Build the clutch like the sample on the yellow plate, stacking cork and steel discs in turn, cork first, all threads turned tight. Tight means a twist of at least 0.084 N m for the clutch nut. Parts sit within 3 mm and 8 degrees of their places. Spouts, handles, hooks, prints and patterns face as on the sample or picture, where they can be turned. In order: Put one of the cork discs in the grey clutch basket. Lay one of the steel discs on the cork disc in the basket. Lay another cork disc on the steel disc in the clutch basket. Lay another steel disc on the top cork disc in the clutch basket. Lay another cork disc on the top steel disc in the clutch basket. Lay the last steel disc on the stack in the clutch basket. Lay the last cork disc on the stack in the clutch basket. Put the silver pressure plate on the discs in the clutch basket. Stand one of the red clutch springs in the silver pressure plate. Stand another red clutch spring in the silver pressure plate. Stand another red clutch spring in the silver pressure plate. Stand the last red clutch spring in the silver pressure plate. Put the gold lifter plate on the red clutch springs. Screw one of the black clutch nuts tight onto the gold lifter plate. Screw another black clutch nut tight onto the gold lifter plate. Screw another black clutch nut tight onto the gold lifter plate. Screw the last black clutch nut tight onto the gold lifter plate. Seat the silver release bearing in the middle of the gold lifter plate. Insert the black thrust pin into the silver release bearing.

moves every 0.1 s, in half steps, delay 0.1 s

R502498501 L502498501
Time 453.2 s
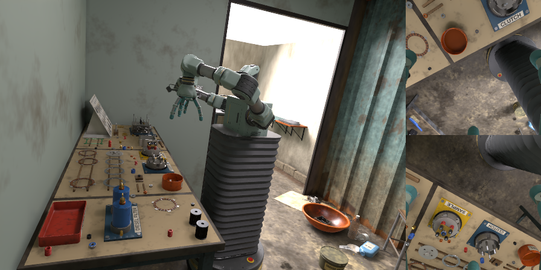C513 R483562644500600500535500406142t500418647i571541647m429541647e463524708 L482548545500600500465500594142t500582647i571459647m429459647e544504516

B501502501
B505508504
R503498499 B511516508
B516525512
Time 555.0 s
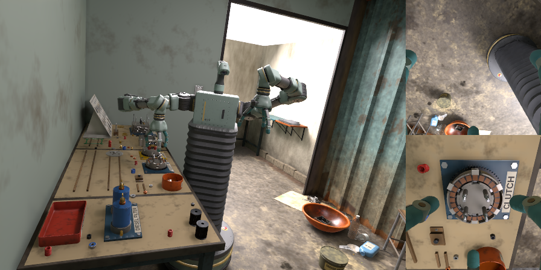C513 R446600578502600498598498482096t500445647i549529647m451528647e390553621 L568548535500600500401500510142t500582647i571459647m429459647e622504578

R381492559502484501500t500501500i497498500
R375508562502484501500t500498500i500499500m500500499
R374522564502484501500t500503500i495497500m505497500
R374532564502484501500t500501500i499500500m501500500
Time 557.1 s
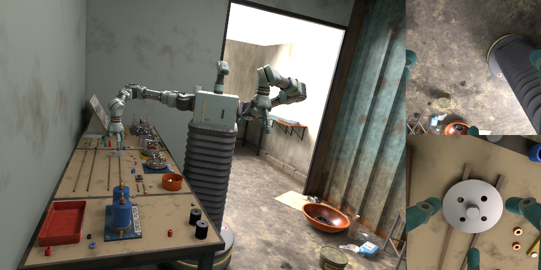C513 R379619610502600500599498512088t500448647i545526647m455526647e383541677 L568548535500600500401500510142t500582647i571459647m429459647e622504578

R504544498500492500500
R504546498
R504538500
hold
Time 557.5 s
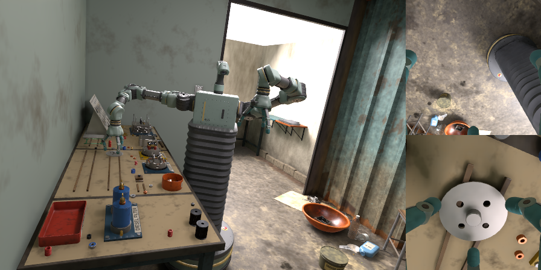C513 R379626609502600500599498516088t500448647i545526647m455526647e382542675 L568548535500600500401500510142t500582647i571459647m429459647e622504578

hold
hold
R502500504500498500500i496498500m504498500
hold
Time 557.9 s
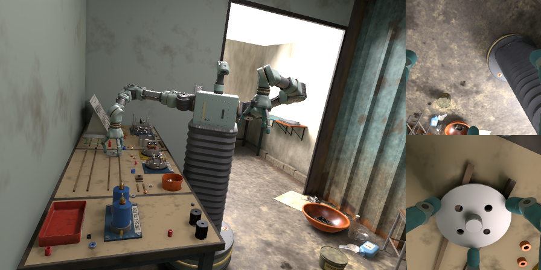C513 R380628609502600500599499516089t500448646i545526647m455526647e382542674 L568548535500600500401500510142t500582647i571459647m429459647e622504578

Ri496498500m504497500
R502500501i496497500m504497500
Ri496497500m504497500
Ri496497500m504498500
Ri496498500m504498500
Ri495498500m501500500
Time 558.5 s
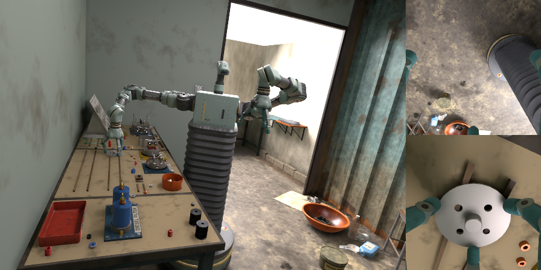C513 R380628609502600500599498516084t500447646i542524646m458524646e382542674 L568548535500600500401500510142t500582647i571459647m429459647e622504578

Rt500504500m504498500
Rt500511499i487493498m513493498
Rt500517498i479488495m521488495
Rt500517498i476487495m523487495
R501502503m523487494
hold
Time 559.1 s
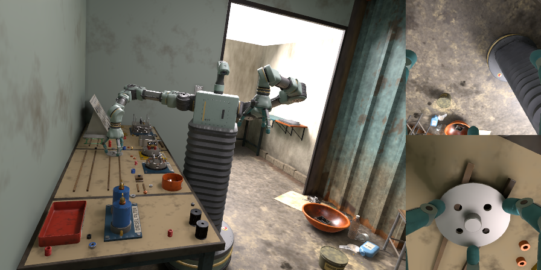C513 R380628609502600500599498517079t500453646i542523646m459523646e382542674 L568548535500600500401500510142t500582647i571459647m429459647e622504578

hold
R501492503
R501480503
R502454501
R507428500500502500500
R527404490500504500500
R549390482500506500500
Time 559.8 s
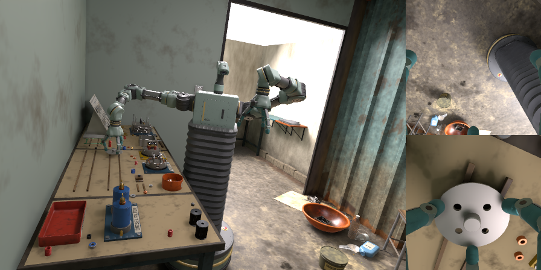C513 R380621609502600500599498516079t500452646i542523647m458522646e383540676 L568548535500600500401500510142t500582647i571459647m429459647e622504578

R575392469499510502500
R595402460500514500500
R610416452500516500500
R618428447500518500500
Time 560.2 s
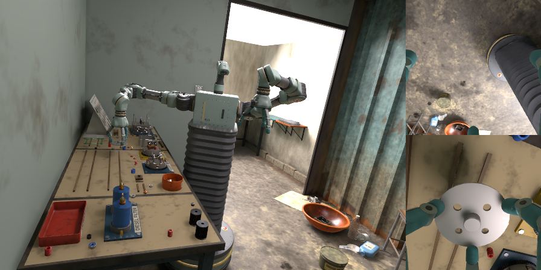C513 R391606604501600500599499511079t500452646i542523647m458522646e382541673 L568548535500600500401500510142t500582647i571459647m429459647e622504578

R625438447500518500500
R628448446500518500500
R631456444500518500500e500528371
R634464443500518500500e510528358
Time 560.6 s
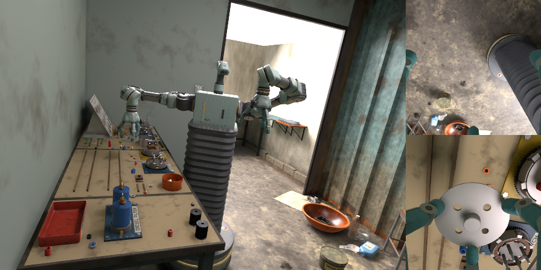C513 R410596595501600500600499501079t500452646i542523647m458522646e381545657 L568548535500600500401500510142t500582647i571459647m429459647e622504578

R634476443500520500500e518520351
R634486443500520500500e529524348
R631500444500520500500
R625512447500518500500
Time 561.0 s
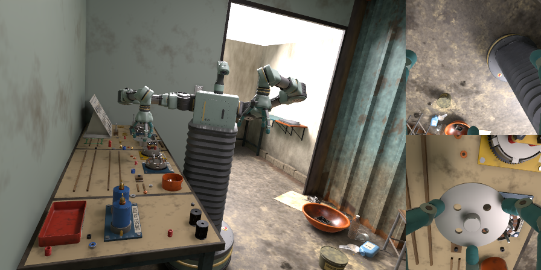C513 R430593586501600500600499491079t500452646i542523647m458522646e384549634 L568548535500600500401500510142t500582647i571459647m429459647e622504578

R605530457500514500500
R582542469500512500500
R553550480
R532550488
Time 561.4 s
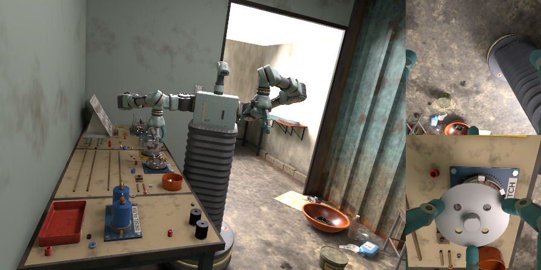C513 R446598579500600500598500483079t500452646i542523647m458522646e391554619 L568548535500600500401500510142t500582647i571459647m429459647e622504578

R516546496
R507536500
R503522502
hold
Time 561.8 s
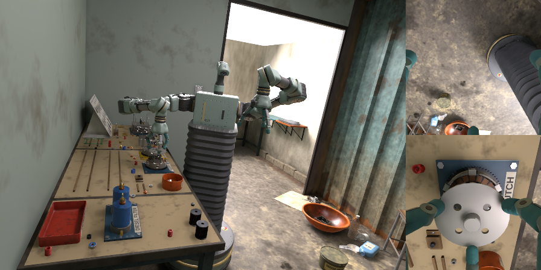C513 R449605578501600500598499481079t500452646i542523647m458522646e392558617 L568548535500600500401500510142t500582647i571459647m429459647e622504578

R502502501
hold
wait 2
R501500503498500499500
R502504501
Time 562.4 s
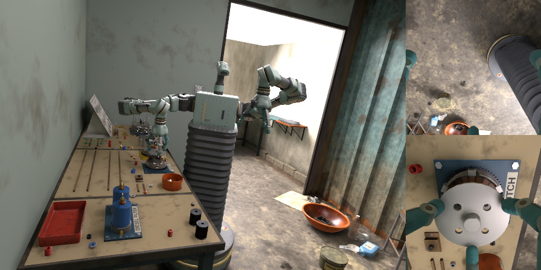C513 R449606577501600500598499481079t500452646i542523647m458522646e392559618 L568548535500600500401500510142t500582647i571459647m429459647e622504578

R502508501
R502510501
R502512501
R502512501
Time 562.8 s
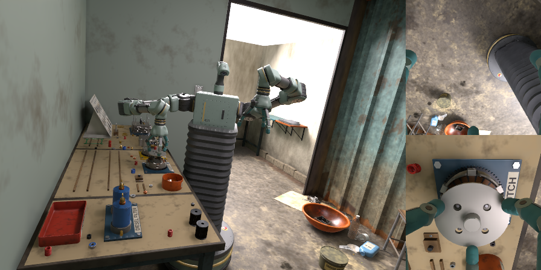C513 R449608577501600499598499481079t500452646i542523647m458522646e392560618 L568548535500600500401500510142t500582647i571459647m429459647e622504578

R501512503
R501512503
R501512503
R501512503
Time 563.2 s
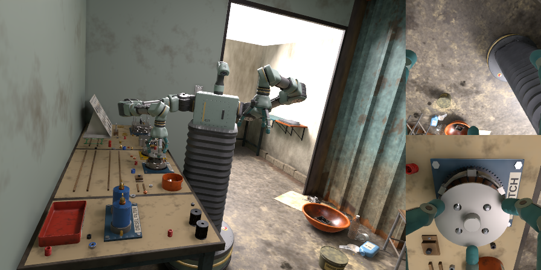C513 R449610577501600499598499482079t500452646i542523647m458522646e392561618 L568548535500600500401500510142t500582647i571459647m429459647e622504578

R501510503
R501510503
R501510503
R502512501
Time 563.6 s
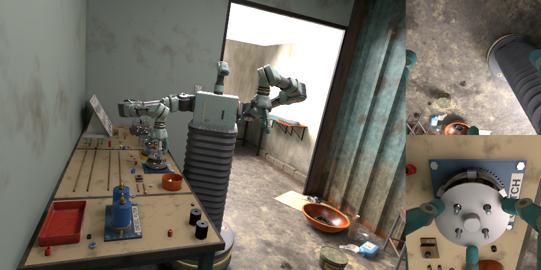C513 R449612577501600499598499482079t500452646i542523647m458522646e392562619 L568548535500600500401500510142t500582647i571459647m429459647e622504578

R502512501
R502512501
R501512503
R501510503
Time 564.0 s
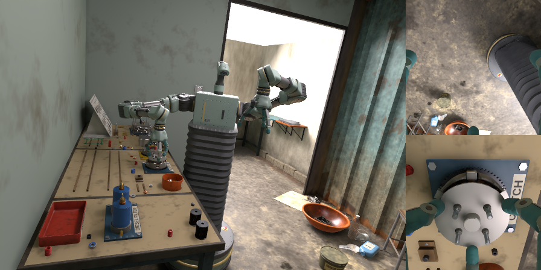C513 R449615577501600499598499481079t500452646i542523647m458522646e392564619 L568548535500600500401500510142t500582647i571459647m429459647e622504578

R501510503
R501510503
R502512501
R502512501
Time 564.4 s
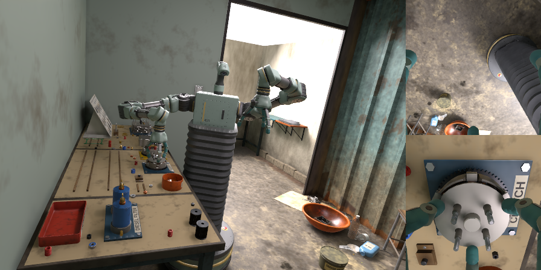C513 R449617577501600499598499482079t500453646i542523647m458522646e392565619 L568548535500600500401500510142t500582647i571459647m429459647e622504578

R502512501
R501510503
R501508503
R501496503
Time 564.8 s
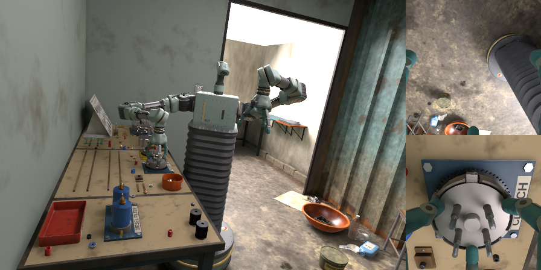C513 R449619577501600499598499481079t500452646i542523647m458522647e392565620 L568548535500600500401500510142t500582647i571459647m429459647e622504578

hold
hold
hold
hold
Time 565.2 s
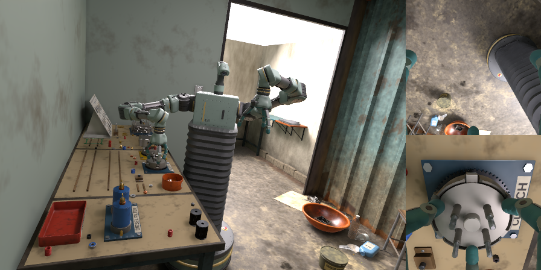C513 R449619577501600500598499481079t500452646i542523647m458522646e392565620 L568548535500600500401500510142t500582647i571459647m429459647e622504578

hold
Rt500513498i479489495m522489495
Rt500507499i488494498m513495498
Rt500499500i499500500m502501500
Rt500495500i504503500m497504500
Rt500494500i504504500m496504500
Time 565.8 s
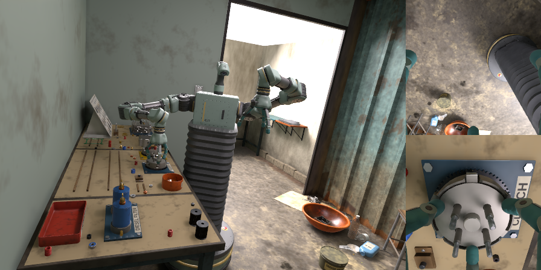C513 R449618577501600499598499481079t500452646i542523647m458523647e392565620 L568548535500600500401500510142t500582647i571459647m429459647e622504578

hold
Ri502501500
Rt500500501
R501494503t500501500
R501484503
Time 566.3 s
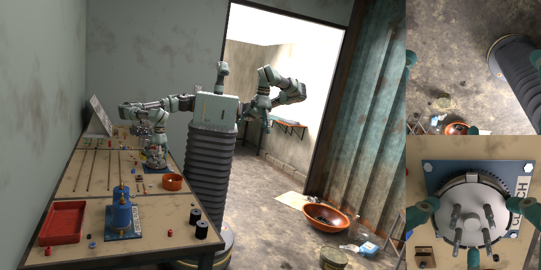C513 R449618577501600499598499481089t500447647i546526647m455526647e392565620 L568548535500600500401500510142t500582647i571459647m429459647e622504578

R501466503
R502442501
R501418503
R499402502
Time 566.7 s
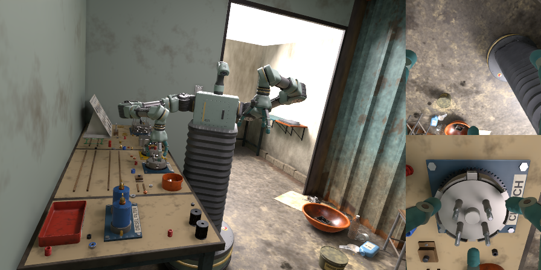C513 R449612577501600499598499481089t500448646i546526647m455526647e392562619 L568548535500600500401500510142t500582647i571459647m429459647e622504578

R484396504t500508500i494497500m507496500
R458398508500502500500t500512500i490494500m510494500
R426408513500506500500t500512500i490494500m510494500
R395428518500508500500t500512500i489494500m510494500
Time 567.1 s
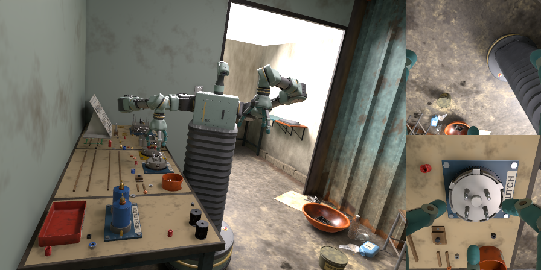C513 R444596578501600499598499481069t500458646i538521647m463522647e390553621 L568548535500600500401500510142t500582647i571459647m429459647e622504578

R372450522502510501500t500512500i489494500m510494500
R359470525502510501500t500512500i489494500m510494500
R353486524502512501500t500511500i489494500m510494500
R353500524502512501500t500505500i495497500m506497500
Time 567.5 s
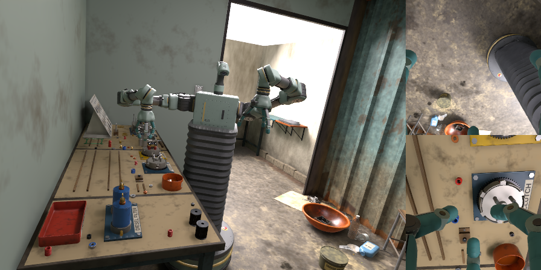C513 R423590581501600500597499475041t500473647i525515647m474515647e384548637 L568548535500600500401500510142t500582647i571459647m429459647e622504578

R360508523501512503500t500504500i495497500m505497500
R372512522501510503500t500501500i497498499m502499499
R395512518501508503500t500506498i491495497m507496497
R423510514499506502500t500502499i497498499m502499499
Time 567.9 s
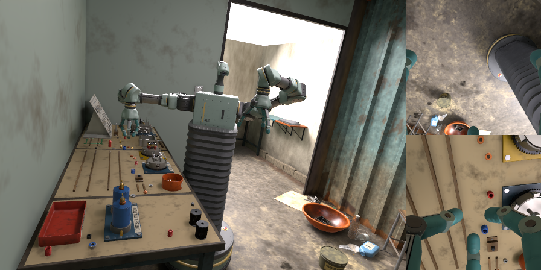C513 R402592584501600500595499470030t500477646i519511646m480512646e381546650 L568548535500600500401500510142t500582647i571459647m429459647e622504578

R453506510t500505498i494496497m506496498
R475502507t500498501i503502501m499501501
Rm498501502
hold
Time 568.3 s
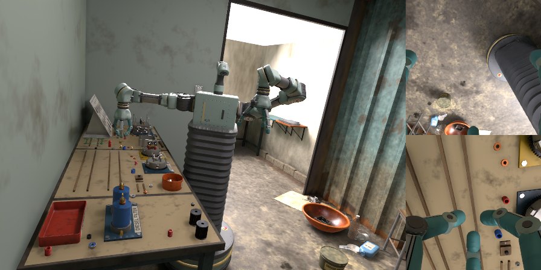C513 R396593585501600500595499468027t500478646i518510646m481511646e381546653 L568548535500600500401500510142t500582647i571459647m429459647e622504578

hold
R503498502
hold
B501500500
B504501501
B509502502
B514503504
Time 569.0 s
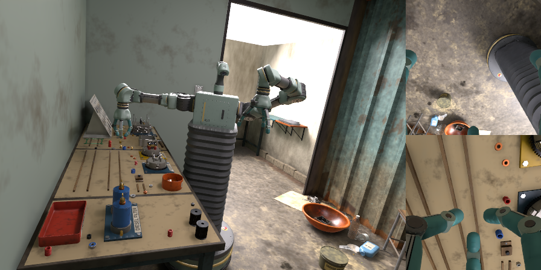C513 R396593584500600500595499468030t500477646i520511646m480512647e381546651 L568548535500600500401500510142t500582647i571459647m429459647e623504577

B520505505
B525506506
B530507507
B534508509
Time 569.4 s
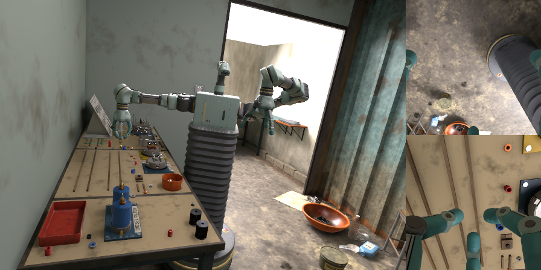C513 R399593573500600500595500470030t500477646i520511646m480512647e383546638 L571548526500600500400500509142t500582647i571459647m429459647e625505569

B538509510
B542510511
B546511512
B549512513
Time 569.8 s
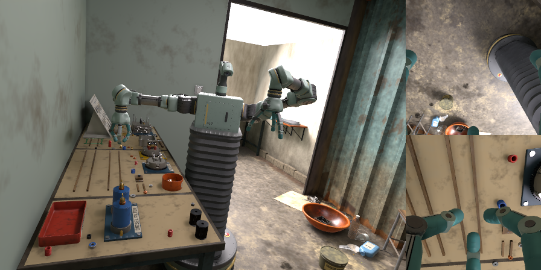C513 R403593553500600500596499472030t500477646i520511646m480512647e386546617 L577548512500600500400500506142t500582647i571459647m429459647e630505555

B552513513
B555513514
B558514514
B559514515
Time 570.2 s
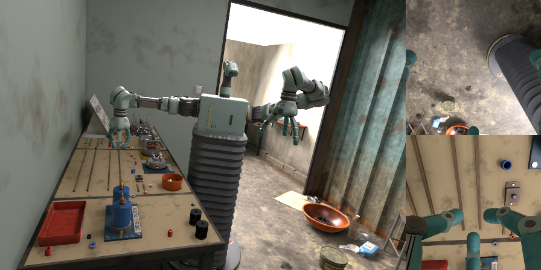C513 R411593527500600500597500476030t500477646i520511646m480512647e391546589 L587548491500600500400500502142t500582647i571459647m429459647e638505536

B560515515
B561515516
B562515516
B562515516
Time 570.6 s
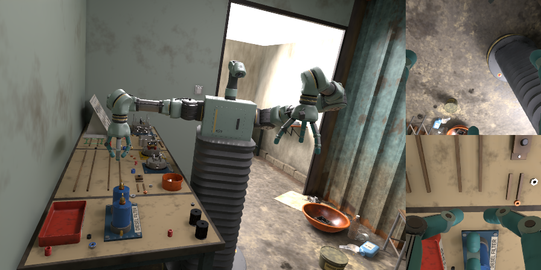C513 R419593500500600500598500480030t500477646i520511646m480512647e396546566 L596548472500600500400500498142t500582647i571459647m429459647e645504521

B561515515
B560514515
B559514515
B557514515
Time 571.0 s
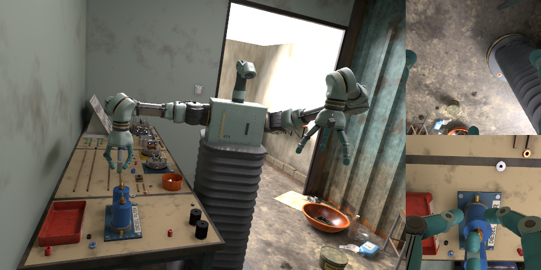C513 R430593470500600500599500484030t500477646i520511646m480512647e404546535 L608548449500600500400500494142t500582647i571459647m429459647e655504501

B555513514
B552512513
B549512512
B545511511
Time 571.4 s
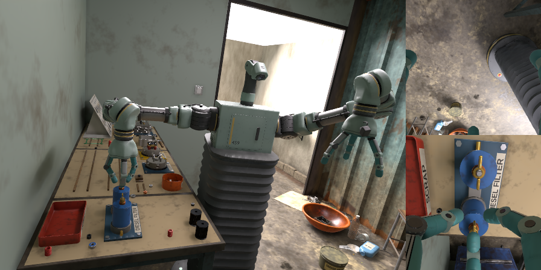C513 R443593440500600500599500489030t500477646i520511646m480512647e415546501 L621548427500600500401500489142t500582647i571459647m429459647e666504479

B542510511
B538509510
B534508509
B529507507
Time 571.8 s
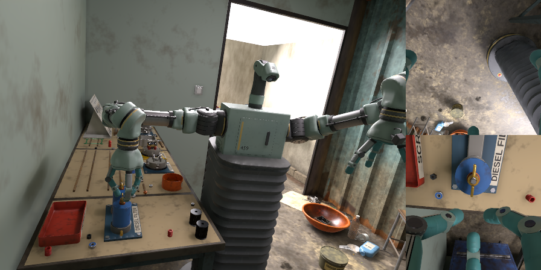C513 R452593421500600500600500492030t500477646i520511646m480512647e422546482 L631548413500600500401500486142t500582647i571459647m429459647e674504467

B524506506
B519505505
B514503504
B509502502
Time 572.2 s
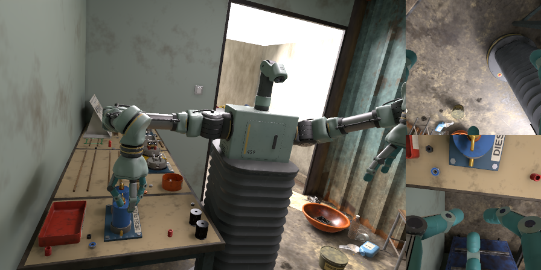C513 R457593411500600500600500493030t500477646i520511646m480512647e425546473 L636548406500600500401500485142t500582647i571459647m429459647e677504462

hold
hold
hold
hold
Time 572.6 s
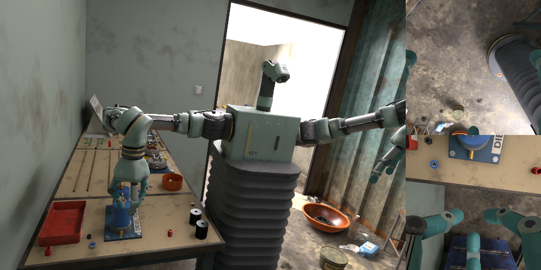C513 R458593408500600500600500494030t500477646i520511646m480512647e426546471 L637548405500600500401500485142t500582647i571459647m429459647e678504460

hold
hold
R491498499 Lt500492500i493504500m507504500
R477498500500502500500 Lt500488500i489506500m511506500
